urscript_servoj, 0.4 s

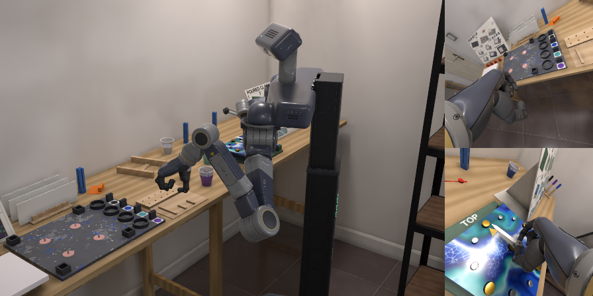R joints 103 83 -109 113 39 -92 120, 273 -541 67, 4 -7 -100, -21 -98 6, 3, tips 17 33 106, 19 58 107, 6 45 63, -10 43 56, -22 42 51. L joints 98 56 -47 127 74 -105 7, 322 380 220, 0 0 -100, -100 0 0, 15, tips 17 -26 107, 17 -68 108, 6 -44 74, -10 -40 66, -21 -39 60. Torso joints 566. Base. Camera -195 1729 934, 24 -90 -36, -97 -26 0
servoj([1.8036, 1.4503, -1.9003, 1.9745, 0.6745, -1.6083, 2.0984]) # right
rq_move(246) # right
set_thumb([0.017, 0.033, 0.106]) # right
set_index([0.019, 0.058, 0.107]) # right
set_middle([0.006, 0.045, 0.063]) # right
set_ring([-0.010, 0.043, 0.056]) # right
set_little([-0.022, 0.042, 0.051]) # right
servoj([1.7092, 0.9852, -0.8165, 2.2117, 1.2911, -1.8382, 0.1212]) # left
rq_move(215) # left
set_thumb([0.017, -0.026, 0.107]) # left
set_index([0.017, -0.068, 0.108]) # left
set_middle([0.006, -0.044, 0.074]) # left
set_ring([-0.010, -0.040, 0.066]) # left
set_little([-0.021, -0.039, 0.060]) # left
set_torso([0.566])
set_base([0.000, 0.000, 0.0000])

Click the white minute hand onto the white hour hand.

servoj([1.7984, 1.4391, -1.9109, 1.9675, 0.6615, -1.6053, 2.1050]) # right
rq_move(255) # right
set_thumb([0.018, 0.037, 0.104]) # right
set_index([0.020, 0.051, 0.104]) # right
set_middle([0.006, 0.044, 0.063]) # right
set_little([-0.021, 0.041, 0.052]) # right
set_middle([0.006, -0.044, 0.073]) # left
set_base([0.000, 0.000, -0.0001])
